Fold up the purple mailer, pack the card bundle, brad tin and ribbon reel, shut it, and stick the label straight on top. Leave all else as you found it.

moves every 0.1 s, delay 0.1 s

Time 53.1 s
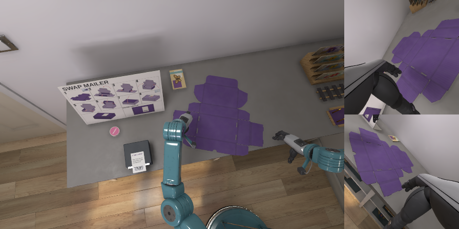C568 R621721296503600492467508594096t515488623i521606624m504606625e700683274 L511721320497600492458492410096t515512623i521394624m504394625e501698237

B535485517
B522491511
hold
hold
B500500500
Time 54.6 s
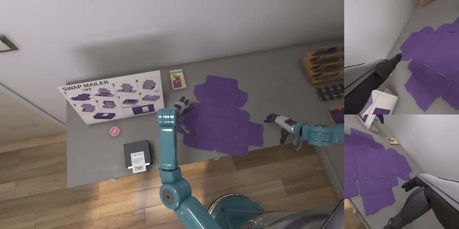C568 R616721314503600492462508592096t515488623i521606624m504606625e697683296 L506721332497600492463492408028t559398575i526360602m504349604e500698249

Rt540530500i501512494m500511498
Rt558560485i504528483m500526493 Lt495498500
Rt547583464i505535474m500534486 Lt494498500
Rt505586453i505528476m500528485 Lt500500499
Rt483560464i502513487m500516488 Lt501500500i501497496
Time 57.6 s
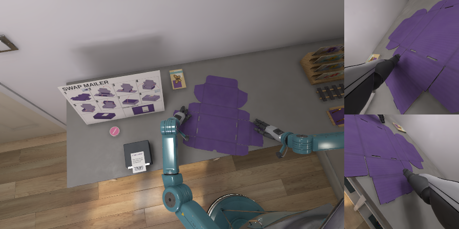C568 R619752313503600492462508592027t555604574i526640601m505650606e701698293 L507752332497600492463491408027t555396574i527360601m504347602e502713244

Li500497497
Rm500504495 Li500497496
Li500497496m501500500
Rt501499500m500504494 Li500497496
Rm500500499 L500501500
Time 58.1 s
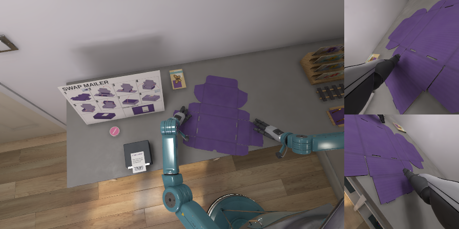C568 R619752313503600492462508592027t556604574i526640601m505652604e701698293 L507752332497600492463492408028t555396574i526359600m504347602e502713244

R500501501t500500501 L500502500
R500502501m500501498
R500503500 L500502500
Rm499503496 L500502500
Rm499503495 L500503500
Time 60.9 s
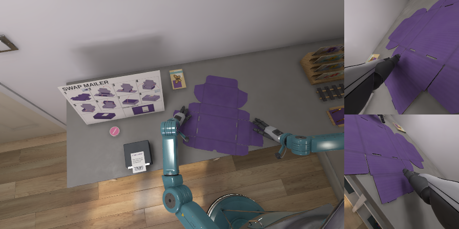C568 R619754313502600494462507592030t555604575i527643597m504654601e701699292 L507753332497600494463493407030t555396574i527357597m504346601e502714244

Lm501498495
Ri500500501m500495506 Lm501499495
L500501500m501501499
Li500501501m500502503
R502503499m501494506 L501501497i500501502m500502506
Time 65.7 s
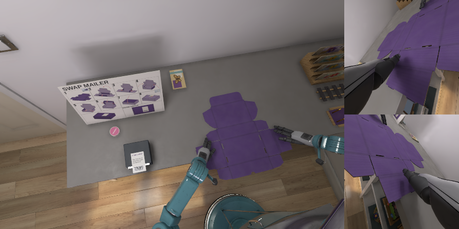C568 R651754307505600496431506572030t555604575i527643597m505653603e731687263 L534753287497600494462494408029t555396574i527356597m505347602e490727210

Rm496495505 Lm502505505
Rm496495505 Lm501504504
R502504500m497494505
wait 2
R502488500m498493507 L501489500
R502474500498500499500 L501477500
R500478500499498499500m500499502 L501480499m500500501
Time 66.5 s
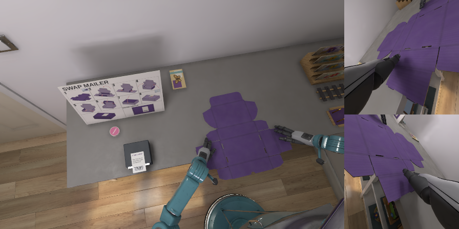C568 R652752307506600495431507572028t555604575i527643597m502650605e731687262 L534752287497600493462493408028t555396574i527356597m505349604e490727211

R497492499499495500500m502505496 L502492497499501500500m499497497
R496499499499490500500m503506494 L504499494499502500500m498497496
R495499499500486500500 L506499492500502500500m499498497
R493498499500484500500 L509499490500502500500
R492499499500483500500 L510500488500503500500
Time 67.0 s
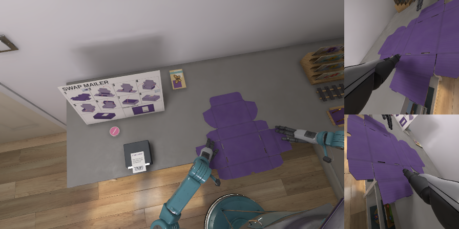C568 R651746306507600495422508562029t555604575i527643597m504652603e731686262 L536746285497600492460491409029t555396574i527356597m504348603e489725213

R492499500500483500500 L510501488500503500500
R491499499500484500500 L510502488500503500500
R491501497500489500500 L508503490
R491504494 L506505492500502500500
R491507491500505500500 L504506495
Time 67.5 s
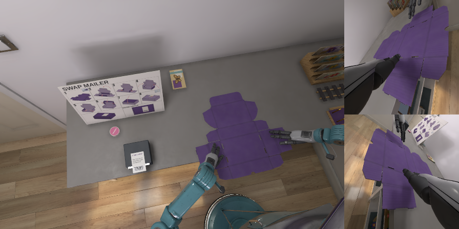C568 R646745306508600497408508538029t555604575i527643597m504653602e729687267 L541747279496600493455492411029t555396574i527356597m504347602e489726211

R491508488500513499500 L503507497
R491509488500516500500 L501507499
R492508489500515500500 L500506500
R494506491500511500500 L500504500
R496504495500507501500 L500503500
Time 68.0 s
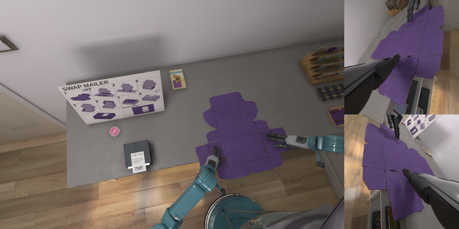C568 R642749300508600495417509555029t555604575i527643597m504653602e727689269 L543750277496600493454492411029t555396574i527356597m504347602e490727209

R498502498500504501500
hold
hold
hold
R500501500 L500501500
R500502500 L500502500
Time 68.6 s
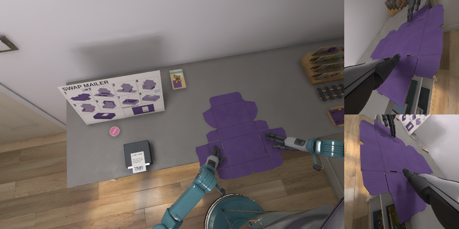C568 R640750299506600495421508561029t555604575i527643597m504653602e727690269 L543751277496600493454492411029t555396574i527356597m504347602e490727208

R500502500 L500502500
R500502500 L500502500
R500503500 L500503500
R500503500 L500503500
Lm500500501
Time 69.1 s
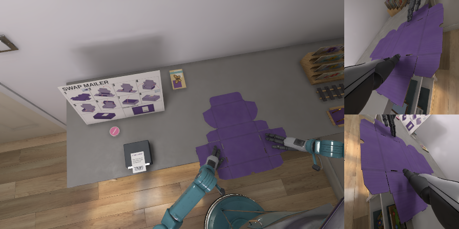C568 R640752299506600495421508561029t555604575i527643597m504653602e727690270 L543752277496600493454492411029t555396574i527356597m504347602e490728208

L500502500499501500500
L500501500m500501501
hold
L500501500
R499501500 L499501501
R497502501500501499500 L497502503m500502502
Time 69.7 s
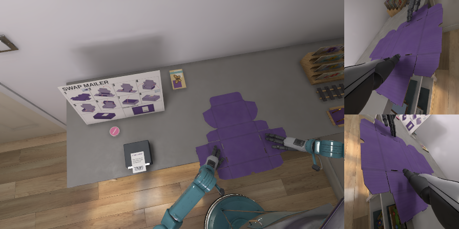C568 R640752299506600495421508561029t555604575i527643597m504653602e727690270 L542752277496600493454492412030t555396574i527356597m504346601e490728208

R494503501 L493502506500501500500
R491502502499502500500 L489502509499502500500m499502503
R491502502499502500500 L488502509499502500500m499502503
R493502502 L491502508499501501500
R495502501500501499500 L494502505m498503504
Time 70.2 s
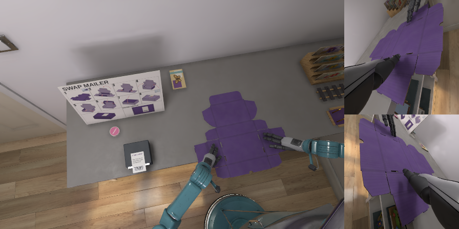C568 R637753299506600495423508563030t555604575i527643597m504654601e724692273 L539753280496600493451492413030t555396574i527356597m506345600e489727208

hold
L498502501499500500500m497503504
R500501500m501499502 Lm497502503
Lm497503503
Rm501498503 Lm497504504
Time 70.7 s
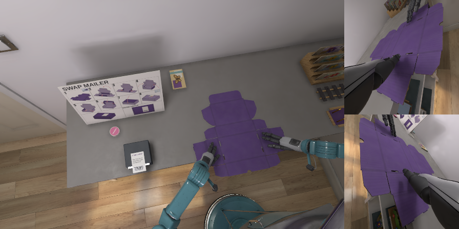C568 R636753300506600495423508564030t555604575i527643597m504654601e723693274 L538753282496600494450493414030t555396574i527356597m505345600e489726208

R500494500m501499501 L500495500m497504504
R500482500 L499483500m497503502
R500479500m500499501 L499480500m498501501
Rm499500500 Lm501497497
R500498500 Lm502496496
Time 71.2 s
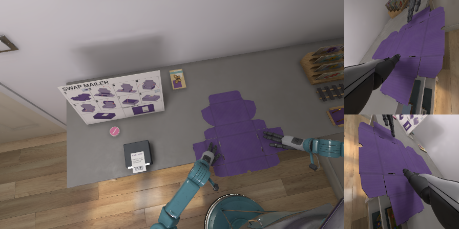C568 R636747300507600495423508564030t555604575i527643597m505653602e723691274 L537747282496600493451492413027t555396574i527356597m502352608e488724210

L500500500m502496496
Lm501497496
R501500503500499501500 L500499498500501500500m501497496
R502500508501499502500 L500499496500503500500m500498497
R504501515502498503500 L500498492501507499500m500497496
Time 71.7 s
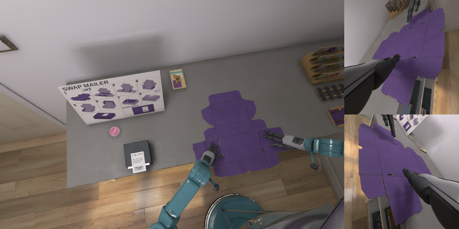C568 R636746300507600495423509563030t555604575i527643597m504653602e723691274 L537747282496600493450492414029t555396574i527356597m504348604e488724211

R506502524503496505500 L500496487502512498500
R507503531504494507500 L499495484503515498500
R509504537505493508500 L500495482503517498500
R509504541506492509500 L502496483502517498500
R509503542506493510500 L505497484502517497500
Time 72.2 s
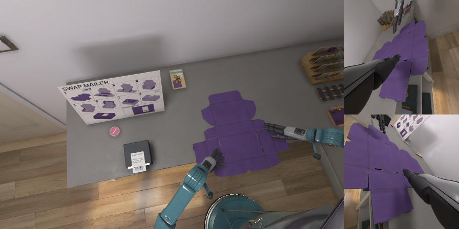C568 R639748314497600501418497557030t555604575i527643597m504653602e726690270 L537744275497600497432496427029t555396574i527356597m504348604e484721204

R509504542506493509500 L511501486502518496500
R508504542506492508500 L518505488502518496500
R505507541505491508500 L525510489502517496500m500498498
R502512538505490508500 L530513490502516495500m500497497
R499515533504490507500 L531516491502513495500
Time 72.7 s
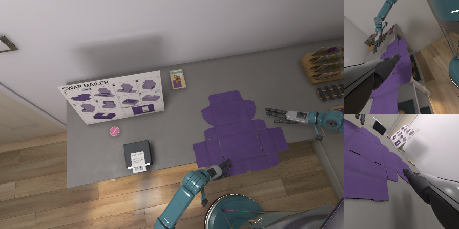C568 R643750337479597509412478543030t555604575i527643597m504653602e723693274 L545746267504600502412504453029t555396574i527356597m504348604e484722201

R496517528503490506500e477520518 L526519491502507496500m500497496
R495516521502491504500 L518518492
R496513513502493502500 L511514494501499499500
R497508507501496501500 L505509496500498499500
R499503503
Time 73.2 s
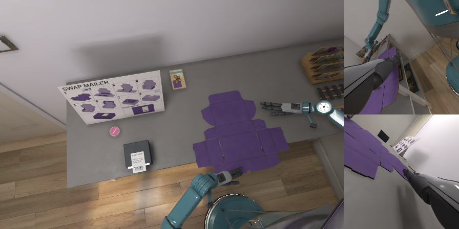C568 R641758350468594509409467526030t555604575i527643597m504653602e712703282 L557755263509599504407510464030t555396574i527356597m504346602e489728199

L500501500500499500500
L500500500
hold
L500502500
L500506501
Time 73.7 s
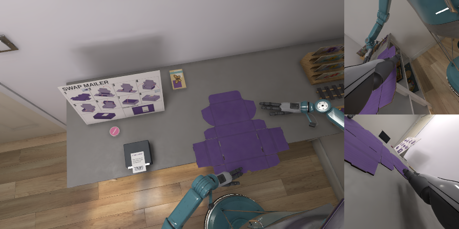C568 R641759351468594508409467525030t555604575i527643597m504653602e711704283 L558756262510599504408511462030t555396574i527356597m504346601e489729198

R501500500 L501510501
L500512500
L500513500m500501500
L500511500
R496501500500499501500 L500508500
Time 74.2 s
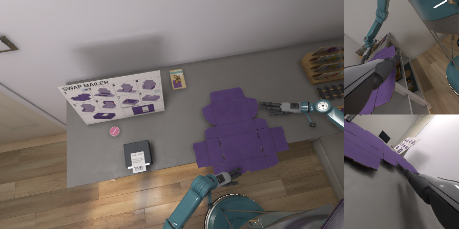C568 R641759351468594509409467525030t555604575i527643597m504653602e711704283 L558761263510599504408511462030t555396574i527356597m504346601e490730197

R490501501501495502500
R481502503501491503500 Lm500498497
R473504504500488505500
R468504503500487507500 Lm500498496
R469502501501487508500 Lm500498496
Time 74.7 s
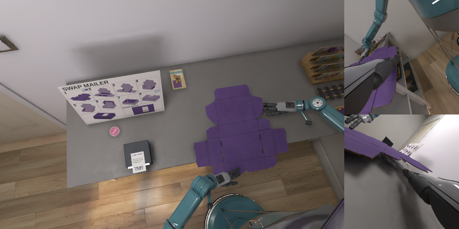C568 R633759352463593505408462514030t555604575i527643597m504653602e704708287 L558762263510599504408511462029t555396574i527356597m504348605e490730196

R475499499501490509500 Lm500498495
R482497497501494509500
R491498497500498506500 L500494502m500497494
R497499498500499503500 L499484505m500499498
L499478511500497500500m500500502
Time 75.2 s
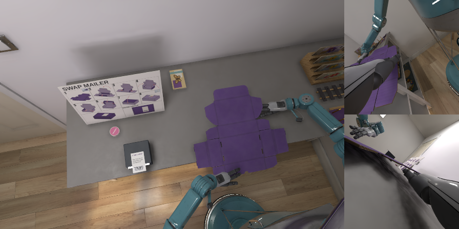C568 R621759351449586500414449500030t555604575i527643597m504653602e692714291 L558762263510599504408511462029t555396574i527356597m505347601e490730197

R500500500500500500500 L498478518501492499500
L499484523502487497500
L500493526502484497500
L501499527502482497500
Ri500500499 L502502527503482497500
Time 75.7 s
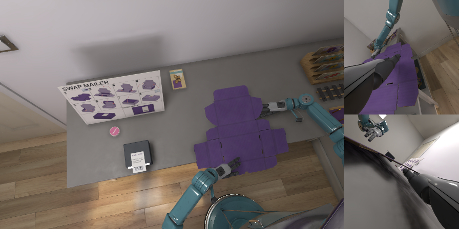C568 R621759351448586500414448499030t555604575i527643597m504653602e691714291 L557753271512599507415514450030t555396574i527356597m505346601e492731203

L502506521503486497500
L501512512501492498500
Ri500501500 L501516505
L501517501501499500500
L500517500m500501500
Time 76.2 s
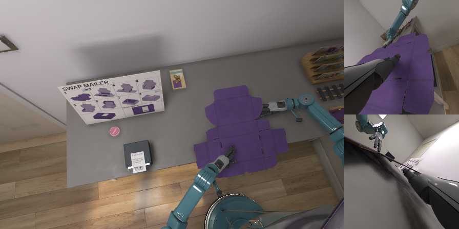C568 R621759351448586500414448499030t555604575i527644596m504653602e692714291 L558757282514598513430519431030t555396574i527356597m505345601e496736204

Ri500498502 L500515499m500503503
Ri500497503 L500512499
Lm500507509
Ri501501498 Lm500508510
Li500503503m500509511
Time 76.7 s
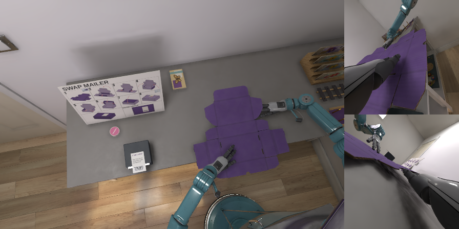C568 R621759351448586500414448499028t555604575i526640601m504653602e691714291 L558761283516597517431523432033t555396574i527355595m504341594e497737200

Ri501503496 Lm500509512
Ri500504495 Li500503504m500510513
Ri500504495 L499508499m500511513
Ri500504496 L500509499i500503504m500512513
L500510499m500512513
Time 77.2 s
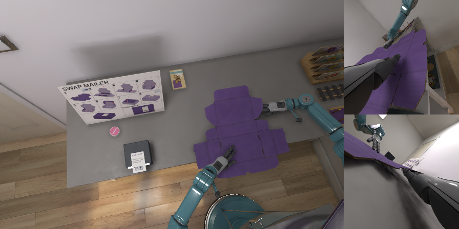C568 R621759351448586500414448499029t555604575i527643597m504653602e691714291 L558761283517597518431524432032t555396574i527355596m504342596e497737200

L499511499m500512513
Ri500502497
Li500503503m500512513
Lm500513514
Ri500500499 Li500504504
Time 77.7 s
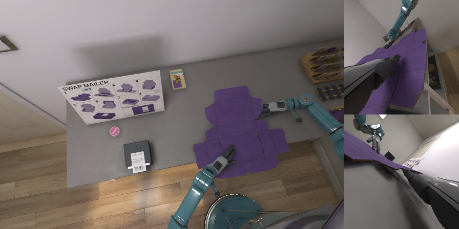C568 R621759351449586500414449499030t555604575i527645595m504653602e691714291 L559761283518597518431525432032t555396574i527356596m504343597e497737199

Ri500499500 Lm500514515
R499497499i500499500 L499510498
R497492495500498500500i500501499e506493501 L499511498i500504505m500515516
R496484491500496499500i500502498
R496476488500494498500 L499511498m500516517
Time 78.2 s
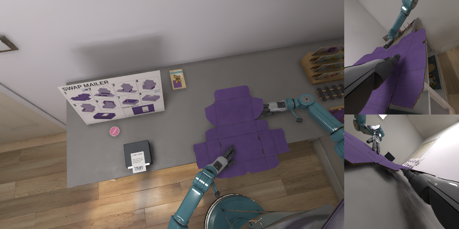C568 R621758350449586499414449499029t555604575i526643596m504653602e693713291 L559762283518597519431526432032t555396574i527356596m504343597e497737199

R499471485500493498500i501501499 L499512498m500517517
R502470483500493497500 Li500505505m501518518
R505471480500494496500i502500501 Lm501519519
R507473477501495496500i502500500 Lm501519519
R508477474501496497500 Lm500519518
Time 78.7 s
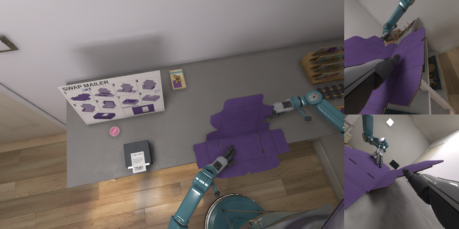C568 R620745342453588494413452490030t556604575i526643597m504653602e700705290 L559762283518597519431526432031t555396574i527356596m504344599e497737199

R510481473500496497500i502501498e523485489 L498512497
R511485471500496497500e523485488 Li500505505m500519517
R512489470500497497500 Lm501518517
R513494469500498496500i502501499 Li499505506m501519517
R514498469501498496500
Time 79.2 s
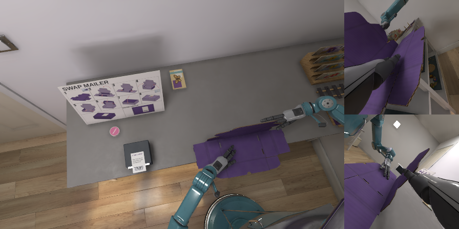C568 R626734326460591492410459483030t556604575i526643596m504653602e713698284 L559762283518596519431526432030t555396574i527357597m504345601e497738199

R515502468501498497500i503500500 Lm501520517
R515506469500499497500 Lm501520518
R513510470500499496500
R509515471501499497500 Lm501520518
R507515475501499498500i502499501 Li500504505
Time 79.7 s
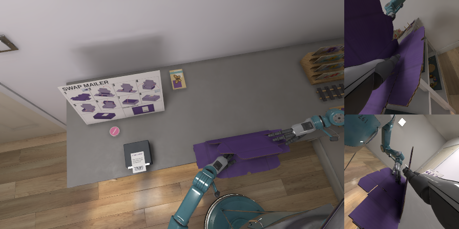C568 R634735309467594493408466481030t556604575i527644596m504653602e724693273 L559762283518596519431526432030t555396574i527357597m504346601e497738199

R505512482500500498500 Lm501521518
R502506493 Li500504504
R501498506500499500500i501499501 Li499506506
R503491521500499502500i501499502 Lm501521519
R505485535499500504500i500499502 Li499504504
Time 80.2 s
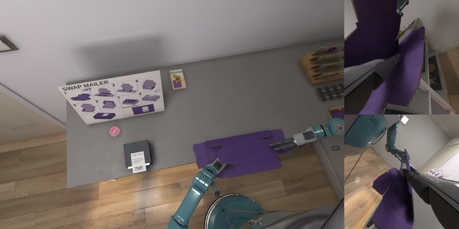C568 R637740302469595494407468481030t556604575i528644596m504653602e727692268 L559762283518596519431526432029t555396574i527357597m504346601e497738199

R510485542499500504500e489502515 Lm501522518
R517489544499500504500i499500500
R522498540500502502500 Lm501522519
R522510533500505500500
R518521523500509497500i500499501
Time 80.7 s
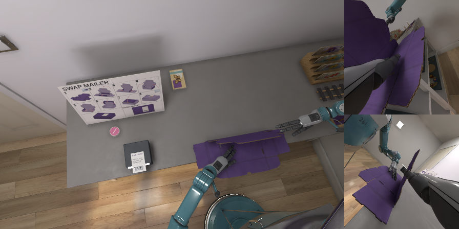C568 R643733320463592492409462482030t556604575i527644597m504653602e722694275 L559762284518596519431526432029t555396574i527357597m504346601e497738199

R514530514500513494500i500499500 Li500503503
R511536508500515491500
R509537506501516491500 Lm501523519
R507532504501514492500
R504524503501510494500i500501500
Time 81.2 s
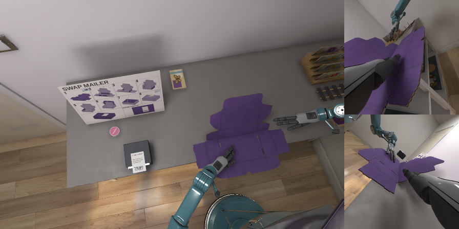C568 R651748329471596499404471501029t556604575i527643597m504653602e724696273 L559762283518596519431526432030t555396574i527357597m504346601e497738199

R502514502500506497500 Li500503504
R501506501
R500501501 Lm501523520
Li499503503
hold
hold
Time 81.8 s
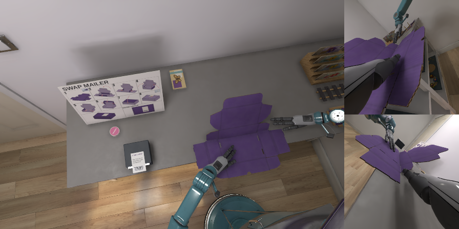C568 R653756331477597503404477514030t556604575i527644597m504653602e724696271 L559762283518596519431526432029t555396574i527357597m504346601e497738199

Lm501524520
R499501501
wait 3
R497501502
R493503504 Li500502503m501525520
R480506509500495500500e485507517
R469508510500490499500
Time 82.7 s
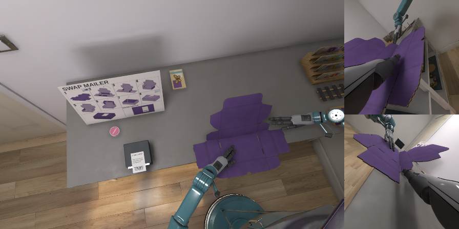C568 R652757331477597503404477514030t556604575i527644597m504653602e723697272 L559762283518596519431526432029t555396574i527357597m504346601e497738199

R474505496500492499500 Li500503503
R487501478500496500500 Li499504504
R497495470500497500500 L498513496i499504503
R498491472500495500500 Li500502501
R492489478500493500500
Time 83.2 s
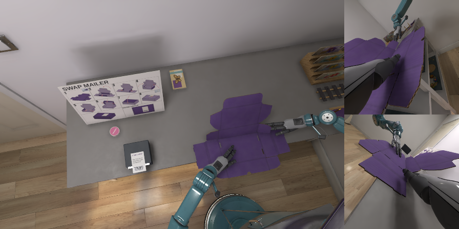C568 R642757324478598500402478502030t556604575i526644597m504653602e720698276 L559761284518596520431527433029t555396574i526357598m504347602e497738199

R484489483500491500500i501500500 Li500503503
R479491490500490500500
R478494496500491501500i501500499m501501499
R476499500500493501500m502501498
R474502503500495500500 Li499503504
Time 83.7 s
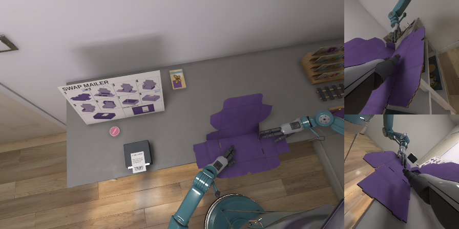C568 R633753318477597497404477487029t556604575i527643597m504653603e719698278 L559762284518596520431527432029t555396574i527358597m504347602e497738199

R478505506m501501498e483504515
R484506507
R489505506m499500500 Li500501502
R495504504
R508500501500501500500
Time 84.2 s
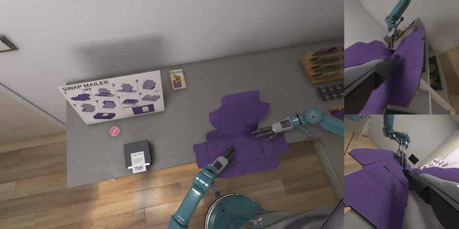C568 R624755320478597496404477484030t556604575i527643597m506654601e711701284 L559762284518596520431527432029t555396574i526357597m504347602e497738199

R521497497500502500500m499499501 Li500504504
R528495494500502500500
R530495494500503500500m499499502
R538497492499504499500m499500500 Li500501500m501524520
R543498489499504499500 Li500501501
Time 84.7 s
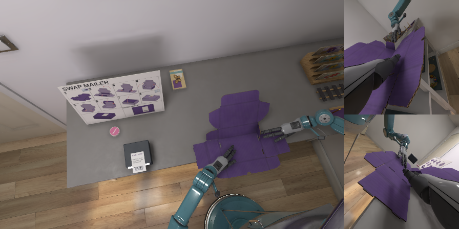C568 R637753318477597498403477488029t556604575i527643597m504653602e719698278 L559762284518596520431527432029t555396574i527357598m504347602e497738199

R533493490 Li500501501
R518486493m500501500
R507475491500499498500
R501465487500499496500 Lm501525521
R491460484500498494500
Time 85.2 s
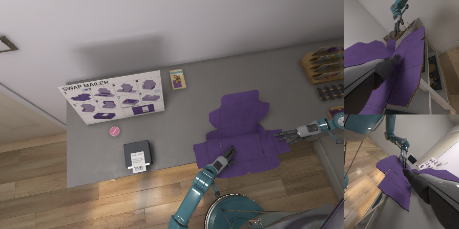C568 R649744312479598498403479490030t556604575i527643597m504654602e728691267 L559762284518596519431526432030t555396574i527356596m504346601e497738199

R481461484500498493500 Lm501526521
R481470487501498494500 Li500502502
R486480492501499496500
R493490496
hold
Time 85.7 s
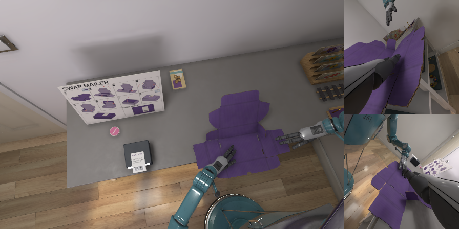C568 R642728305489599499401489487030t556604575i527643597m504654602e727688269 L559762284518596519431526432030t555396574i527357596m504346601e497738199

Li500502503m501526521
hold
Rm500502498
Rt510492504i499496506m500499501 Li500502502
Rt523467520i497484516m500488510 Li500501501
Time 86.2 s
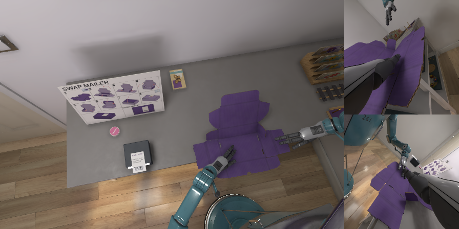C568 R642728305489599499401489487030t556604575i527643597m504654602e727688269 L559762284518596520431527432030t555396574i527356597m504346601e497738199

Rt514438538i496474522m500473519 Lm501527521
Rt480415545i496468521m500461519 Li500502502
R499500501500500499500t441414530i497478512m500466511 Lm501527522
Rt450443512i498487506
Rt467471499m500492501
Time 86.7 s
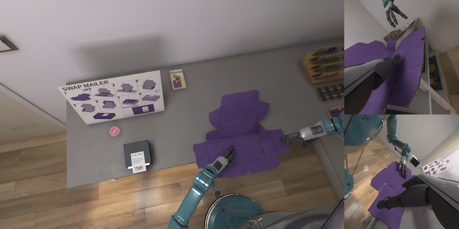C568 R642728305490599499401490487088t537506626i521607624m504610625e727688269 L559762284518596520431527432029t555396574i527357597m504347602e497738199

Rt487489497
Rt493502500i500497501m500496501
R493500501i500495501m500495500
R484498501500499499500t499505501m500495500e492500512
R472496502500499498500t499505500i500495500m500496500 L497514498
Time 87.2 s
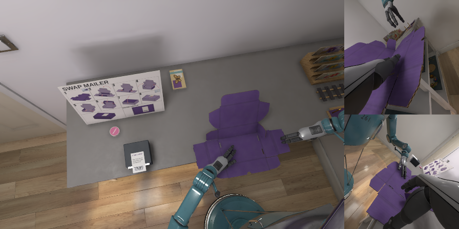C568 R640728305490599499401490487093t516493624i521601626m504602625e726688270 L559762284518596520431527432029t555396574i527357597m504346602e497738199

R462495503500499497500i500496500m500495500
R455495503500499497500t500503501i500498501m500498500 L497514499m501527521
R451494503501499497500t500513501i500492501m500495500 L497513500
R450493502501499497500t500502500i500499500m500499500 L497513500m500527521
R451494503501499497500t500508500i500495500m500497500 L497514500i499501501
